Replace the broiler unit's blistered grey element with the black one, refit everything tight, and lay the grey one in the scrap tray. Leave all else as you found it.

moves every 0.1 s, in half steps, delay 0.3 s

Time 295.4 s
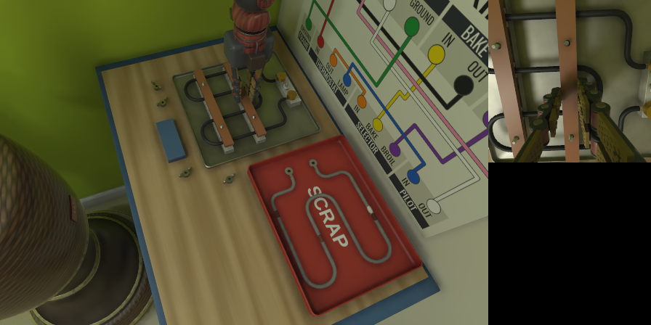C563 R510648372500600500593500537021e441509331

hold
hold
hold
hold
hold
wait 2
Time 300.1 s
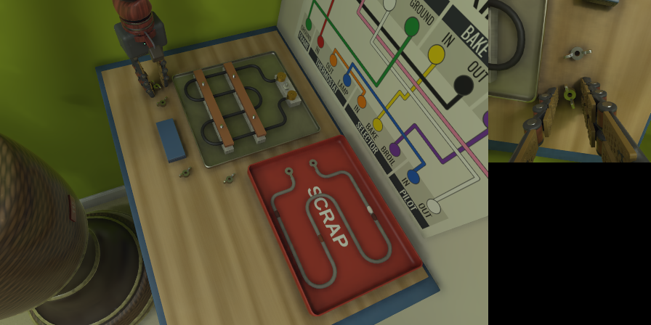C563 R454655383500600500417500444031e414499338

R501500498
hold
hold
hold
R499474497501502498495
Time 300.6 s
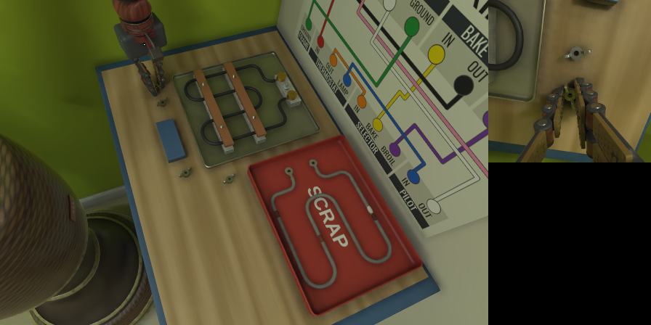C563 R454655382500600500417499444014e414499338

R501452496501500498500
R514436496500492500500
R532436494499484502500
R569446497500480500500
R597462496500476500500
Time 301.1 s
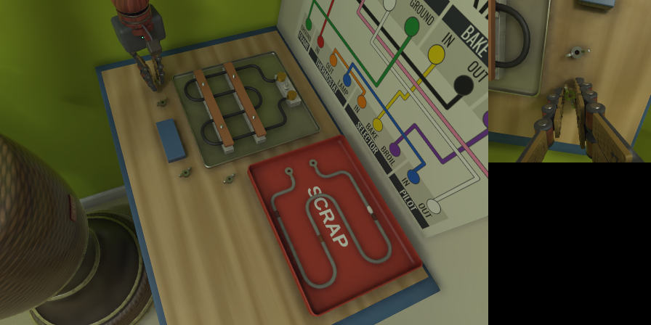C563 R454649382501600500418500443013e412496335

R603478496500476500500
R591492494499480497500
R559500495499486497500
R529504497501490498500
R510502497
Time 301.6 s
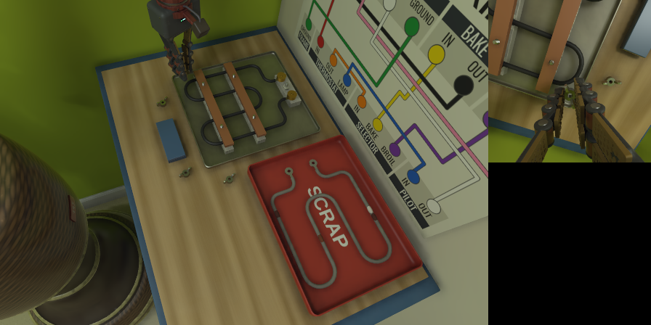C563 R476639382499600500431499428013e418495332

R501498496501498498500
R499498497
hold
hold
hold
